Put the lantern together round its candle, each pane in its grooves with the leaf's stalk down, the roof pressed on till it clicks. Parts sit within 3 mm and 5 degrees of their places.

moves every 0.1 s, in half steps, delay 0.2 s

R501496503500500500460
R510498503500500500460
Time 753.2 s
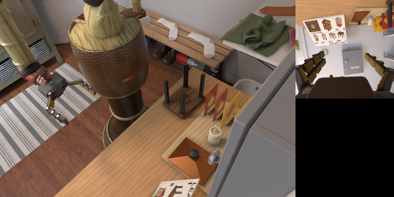C551 R425659375579520442560494580132e381542427

R524500503499498502460
R551502506498490506500
R580506506498480512460
R594508509496470518460
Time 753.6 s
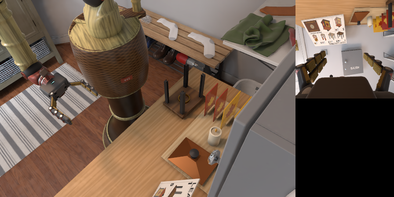C551 R428659375580520443559495581123e382542426

R590508507495460523460
R575506509493454527467
R563504507492452527500
R554502509490452526500
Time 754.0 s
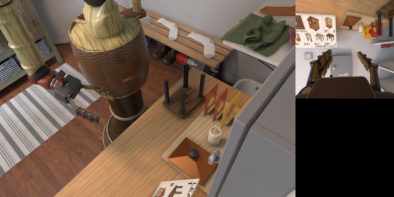C551 R446661376587530462539504592087e394539420

R552504508488454525500
R553504506485454527500
R555504507484452524500
R553502506484452524500
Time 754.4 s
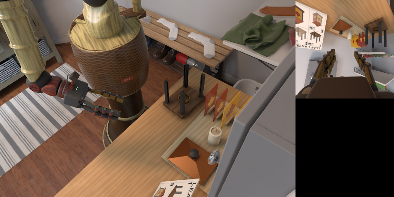C551 R457663377589545489505515599068e407533416

R550504507482454524500
R551502506480454523500
R551502506479454521500
R551504506479454521500
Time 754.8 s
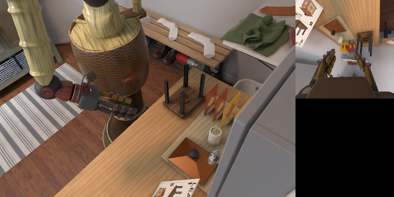C551 R468664377580560511469524592068e420529414

R551504506477454520500
R551502506478454518500
R551502506476454516500
R551504506474454515500
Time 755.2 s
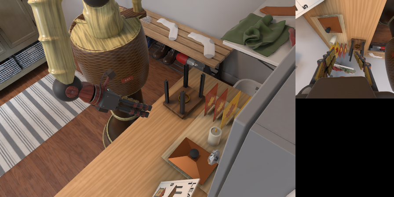C551 R478666378564573525438530572068e433526414

R551504506472454514500
R549502505473454512500
R549502503474454511500
R549502503474454511500
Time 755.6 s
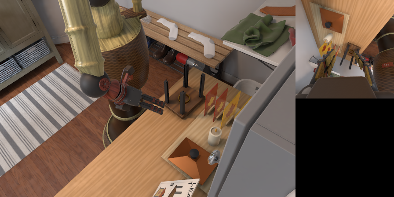C551 R487667378548583529417532546068e445523417

R549502503472456510500
R547502502470456507500
R547502502471454506500
R547504502471454506500
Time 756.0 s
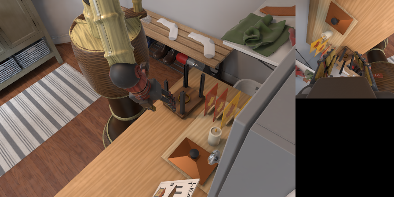C551 R498668378530592525405530506068e456522421

R547504502472454504500
R547502502470454503500
R546500500470454501500
R547500502471454499500
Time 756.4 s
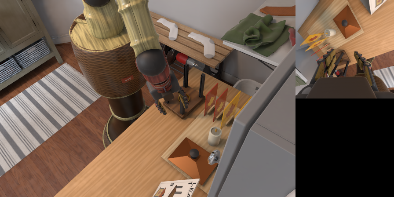C551 R507670379521597515407524474068e464521426

R549504503471454499500
R556504503470454497500
R563502501470454495500
R575504501472458495500
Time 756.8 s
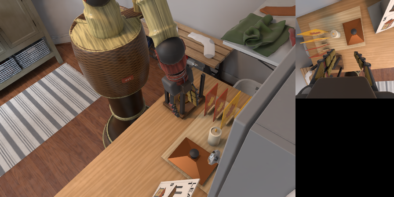C551 R519671379517599499423513437068e470520432

R589508503477464495500
R587516502484474497500
R570526499492486498500
R542532499
